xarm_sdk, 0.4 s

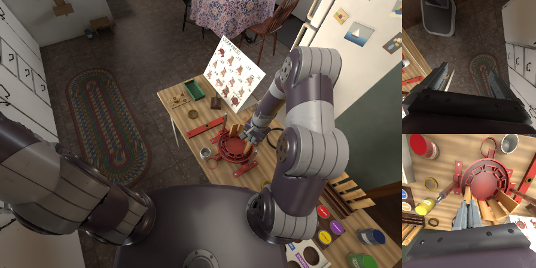R 398 -233 227, -1 0 -100, 67 74 -1, 7. L 211 436 371, 0 0 -100, 1 100 0, 94. Base. Camera 9 0 958, 50 0 -87, -1 -100 0
right.set_servo_cartesian([397.9, -232.9, 227.4, -179.7, -0.1, 137.8])
right.set_gripper_position(61)
left.set_servo_cartesian([211.3, 436.4, 371.3, 179.8, -0.2, 179.4])
left.set_gripper_position(850)
base.move(0.0, 0.0, 0.0)

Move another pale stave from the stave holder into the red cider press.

right.set_servo_cartesian([399.2, -234.9, 224.6, -179.9, 0.2, 137.8])
right.set_gripper_position(0)
left.set_servo_cartesian([211.1, 436.4, 371.3, 179.7, -0.2, 179.4])
